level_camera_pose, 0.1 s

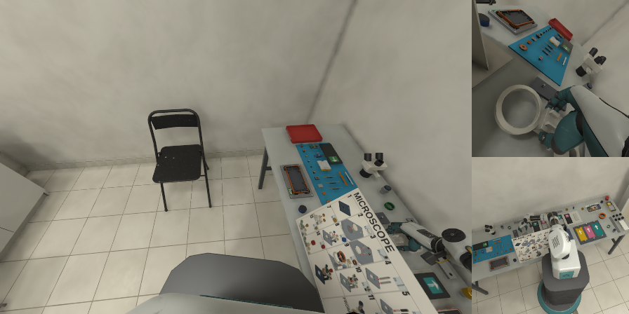R 625 730 193, 0 100 0, -9 0 100, 37, tips 15 21 124, 23 73 125, 6 73 125, -10 41 57, -21 41 51. Base. Camera 783, 0 76 65, 100 1 0
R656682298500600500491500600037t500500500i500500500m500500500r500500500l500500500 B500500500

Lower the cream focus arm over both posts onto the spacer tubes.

R654671302500600500489500599022t506548478i498472491m499475489r499500500
